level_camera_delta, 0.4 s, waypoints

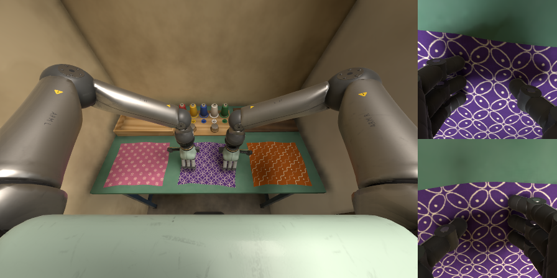R 102 680 314, -1 100 -1, -5 -1 -100, 45, tips 0 -32 145, 23 31 147, 0 31 147, -23 31 146. L -96 680 320, 1 100 -2, 4 2 100, 47, tips 0 34 145, 23 -33 147, 0 -31 147, -23 -31 147. Base. Head 0 56. Camera 1498, 0 83 56, 100 0 0

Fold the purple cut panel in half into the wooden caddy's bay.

R500504500499499500461t500526492i500486497m500486497r500487498 L499502501499500500505t500505501i500502500m500500500r500500500 B500500500
